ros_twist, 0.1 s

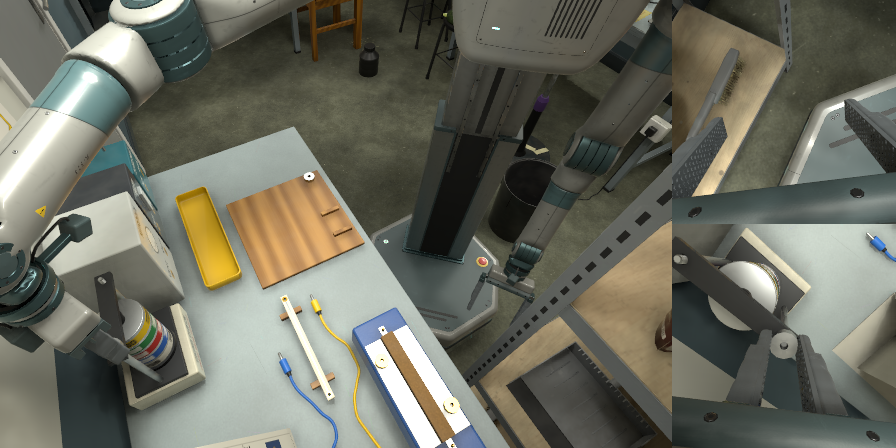R 745 -529 1112, 0 0 -100, 27 96 0, 27. L 239 188 459, 46 -12 -88, -22 -97 1, 128. Base. Camera 827 -157 1667, -55 -16 -82, -26 97 -2

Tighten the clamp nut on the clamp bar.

right_twist: {linear: {x: 0.000, y: 0.000, z: -0.003}, angular: {x: 0.00, y: 0.00, z: -0.03}}
right_gripper: {position: 0.016}
left_twist: {linear: {x: 0.000, y: 0.000, z: 0.000}, angular: {x: 0.00, y: 0.00, z: 0.00}}
left_gripper: {position: 0.128}
cmd_vel: {linear: {x: 0.000, y: 0.000}, angular: {z: 0.00}}
